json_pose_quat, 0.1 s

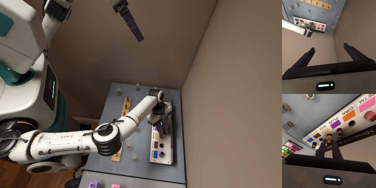R 633 -235 77, 17 -39 -90, 92 40 0, 23. L 533 39 549, 50 0 -87, 0 100 0, 128. Base. Camera 383 -514 858, 21 58 -79, 96 -28 5
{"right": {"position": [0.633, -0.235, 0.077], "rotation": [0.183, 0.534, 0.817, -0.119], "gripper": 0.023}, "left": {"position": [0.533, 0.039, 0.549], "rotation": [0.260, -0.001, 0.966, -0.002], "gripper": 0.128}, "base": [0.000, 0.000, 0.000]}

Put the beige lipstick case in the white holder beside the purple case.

{"right": {"position": [0.632, -0.235, 0.069], "gripper": 0.000}}
